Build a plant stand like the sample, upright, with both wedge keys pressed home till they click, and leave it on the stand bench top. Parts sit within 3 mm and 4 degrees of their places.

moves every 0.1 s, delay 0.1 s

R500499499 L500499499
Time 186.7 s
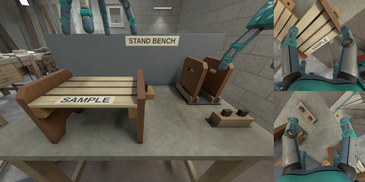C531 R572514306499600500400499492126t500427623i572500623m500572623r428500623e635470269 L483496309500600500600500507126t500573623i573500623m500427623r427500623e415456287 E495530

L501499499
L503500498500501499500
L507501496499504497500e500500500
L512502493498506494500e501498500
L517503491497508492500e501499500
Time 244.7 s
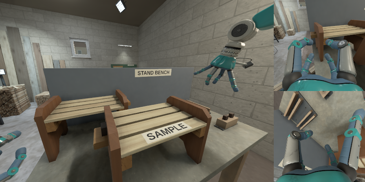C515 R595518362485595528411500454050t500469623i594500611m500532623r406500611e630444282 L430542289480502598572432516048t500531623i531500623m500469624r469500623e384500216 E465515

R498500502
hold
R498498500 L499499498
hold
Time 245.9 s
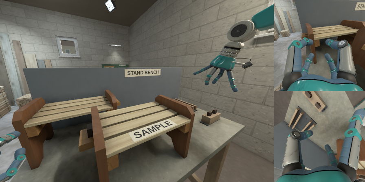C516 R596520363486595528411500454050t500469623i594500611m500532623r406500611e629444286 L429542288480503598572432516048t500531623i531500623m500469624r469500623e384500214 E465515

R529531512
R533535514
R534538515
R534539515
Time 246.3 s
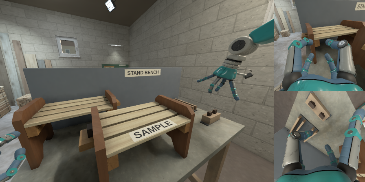C516 R608534369485595528411500454050t500469623i594500611m500532623r406500611e628450293 L429542288480503598572432516048t500531623i531500623m500469624r469500623e384500214 E465515

R533538515
R528534513
R522530509500499499500
R513520505
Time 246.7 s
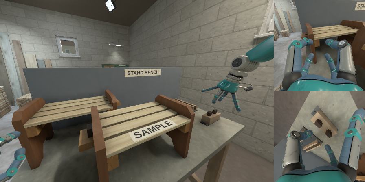C516 R621551375485595528411500454050t500469623i594500611m500532623r406500611e625458303 L429542288480503598572432516048t500531623i531500623m500469624r469500623e384500214 E465515

R506510502
R502503499
R500500499
hold
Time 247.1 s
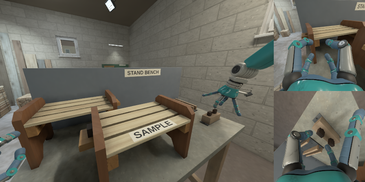C516 R623556376486595527412500453050t500469623i594500611m500532623r406500611e624460304 L429542288480503598572432516048t500531623i531500623m500469624r469500623e384500214 E465515

hold
hold
R498503502500501501500t500504500i502500498m500496500r497500498
R496508504500502501500t500505500m500495500
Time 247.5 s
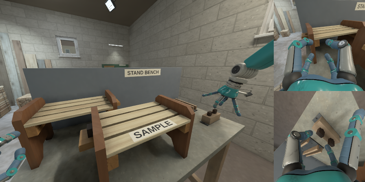C516 R623556376486595528411500454050t500469623i594500611m500532623r406500611e624461305 L429542288480503598572432516048t500531623i531500623m500469624r469500623e384500214 E465515

R496513503500502500500t500505500m500495500
R497516502t500505500i503500497m500495500
R499516501500501500500t500505500i503500497m500495500
R500513500t500505500m500495500
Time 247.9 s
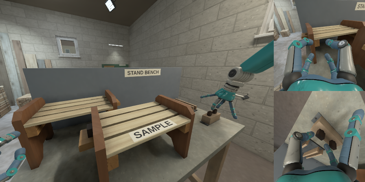C516 R621562378486595528410500456037t500475623i593500611m500526623r404500609e623465308 L429542288480503598572432516048t500531623i531500623m500469624r469500623e384500214 E465515

R500507499t500505500m500495500
Rt500505500m500495500
Rt500505500m500495500
Rt500505500m500495500
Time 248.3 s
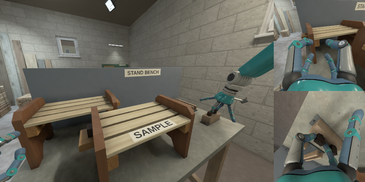C516 R621565378486595528410500456026t500481623i593500612m500520623r404500608e622466309 L429542288480503598572432516048t500531623i531500623m500469624r469500623e384500214 E465515

Rt500501500m500499500
Rt500509495i502500498m500485493r502500502
R500499500t500518489i499500500m500473483r505500504
Rt500524484i497500502m500466475
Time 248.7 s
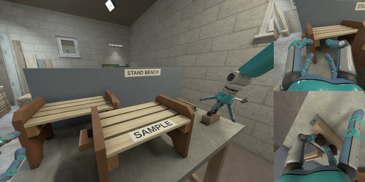C516 R621565378486595528410500456021t500484623i592500612m500518623r404500609e622466309 L429542288480503598572432516048t500531623i531500623m500469624r469500623e384500214 E465515

R500498500i496500503r505500504
R500493500i497500502m500467476r505500504
R501487499r505500504
R501478499i499500500r506500504
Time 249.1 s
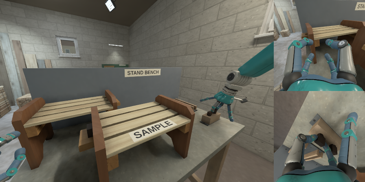C516 R621564378486595528410500456019t500485622i585500618m500518622r411500614e623465308 L429542288480503598572432516048t500531623i531500623m500469624r469500623e384500214 E465515

R499471499r506500504
R496467499500499500500
R490468499500497500500r505500503
R477475498500492500500
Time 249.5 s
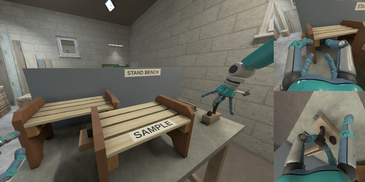C516 R620552378486595528411500455019t500485622i581500620m500518622r417500618e625458303 L429542288480503598572432516048t500531623i531500623m500469624r469500623e384500214 E465515

R464481497500488500500
R454486496500485500500
R448488496500483500500r502500501
R446490496500482501500
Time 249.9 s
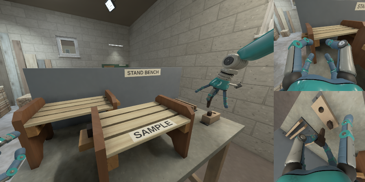C516 R603544376481595525421500439019t500485622i581500620m500518622r420500620e625456302 L429542288480503598572432516048t500531623i531500623m500469624r469500623e384500214 E465515

R447490496500482501500
R446489496500482500500
R446489496500482500500
R446490495500482501500
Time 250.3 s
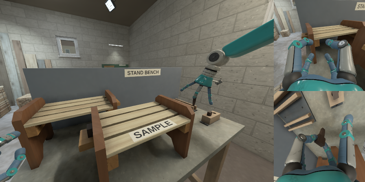C516 R579540374475595519441500420019t500485622i581500620m500518622r421500621e622458307 L429542288480503598572432516048t500531623i531500623m500469624r469500623e384500214 E465515

R446490495500482501500
R447489496500482500500e482506521
R446489496500482500500e478506523
R446489496500482500500e476507523
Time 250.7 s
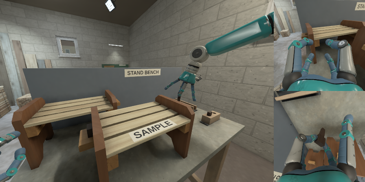C516 R555536372471595511465500406019t500485622i581500620m500518622r421500621e614461316 L429542288480503598572432516048t500531623i531500623m500469624r469500623e384500214 E465515

R447490495500482500500e474509523
R447489495500482500500e470507523
R446489495500482500500
R446489496500482501500
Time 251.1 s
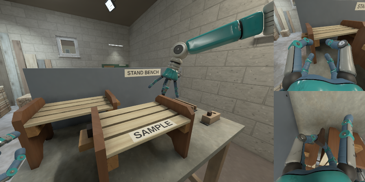C516 R532531370469595503492500400019t500485622i581500620m500518622r421500621e601464326 L429542288480503598572432516048t500531623i531500623m500469624r469500623e384500214 E465515

R447489496500482501500
R446489495500482500500
R446489495500483500500e452503516
R446489495500483500500
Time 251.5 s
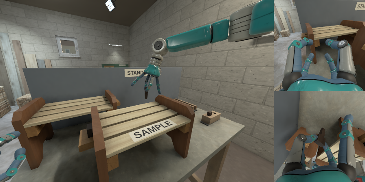C516 R508527368469595494519500402019t500485622i581500620m500518622r421500621e582467334 L429542288480503598572432516048t500531623i531500623m500469624r469500623e384500214 E465515

R447489495500483500500
R450491494500484500500
R455492494501487500500
R465495493501492501500
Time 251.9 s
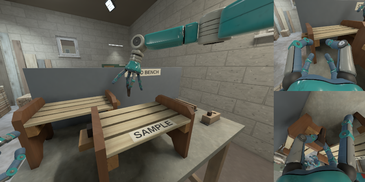C516 R485524365472595486543500410019t500485622i581500620m500518622r421500621e560469336 L429542288480503598572432516048t500531623i531500623m500469624r469500623e384500214 E465515

R476497492500496501500
R488499494
R495499497
R498498499
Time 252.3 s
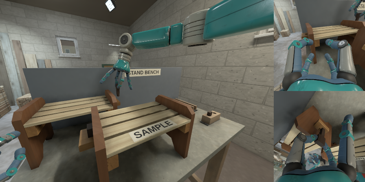C516 R476523363473595485548500412019t500485622i581500620m500518622r421500621e554470336 L429542288480503598572432516048t500531623i531500623m500469624r469500623e384500214 E465515

R500498499
hold
hold
R498501497e497498500
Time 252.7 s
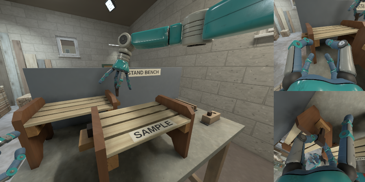C516 R475523363472595485548500412019t500485622i581500620m500518622r421500621e554470336 L429542288480503598572432516048t500531623i531500623m500469624r469500623e384500214 E465515

R495503495
R492504494500500499500
R492505494
R495503495
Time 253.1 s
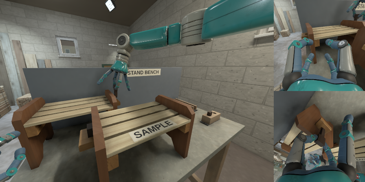C516 R473525361473595485548499412019t500485622i581500620m500518622r421500621e551471335 L429542288480503598572432516048t500531623i531500623m500469624r469500623e384500214 E465515

R499501498
R500499499
hold
hold
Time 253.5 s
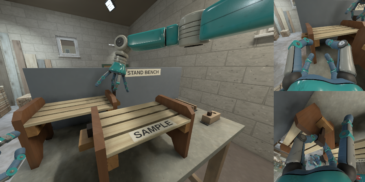C516 R472526360473595485548499412019t500485622i581500620m500518622r421500621e550471335 L429542288480503598572432516048t500531623i531500623m500469624r469500623e384500214 E465515

hold
hold
hold
R500500498499500500500
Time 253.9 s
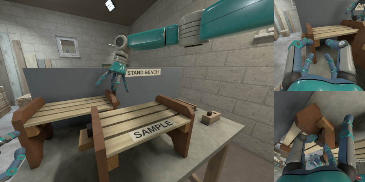C516 R472526360473595485548499412019t500485622i581500620m500518622r421500621e550471335 L429542288480503598572432516048t500531623i531500623m500469624r469500623e384500214 E465515

R499502498
R498505498
R498506498
R500507498
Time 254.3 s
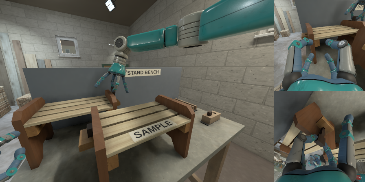C516 R471528360473595484548499412019t500485622i581500620m500518622r421500621e549472335 L429542288480503598572432516048t500531623i531500623m500469624r469500623e384500214 E465515

R501506499
hold
hold
hold
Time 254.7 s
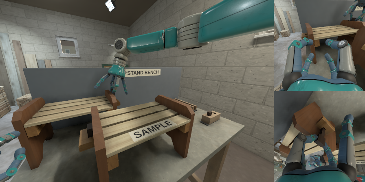C515 R470529360473595484548499412019t500485622i581500620m500518622r421500621e549473336 L429542288480503598572432516048t500531623i531500623m500469624r469500623e384500214 E465515

R502502500
R502498500
R503493500
R503489500
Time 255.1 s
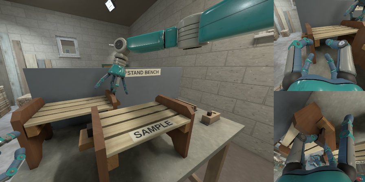C516 R471528360473595484548498412019t500485622i581500620m500518622r421500621e550472335 L429542288480503598572432516048t500531623i531500623m500469624r469500623e384500214 E465515

R502491500
hold
hold
hold
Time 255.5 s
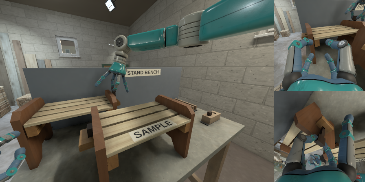C516 R471526360474595484548498412019t500485622i581500620m500518622r421500621e550472335 L429542288480503598572432516048t500531623i531500623m500469624r469500623e384500214 E465515

hold
hold
hold
R499500499t500522486m500466475r501500500
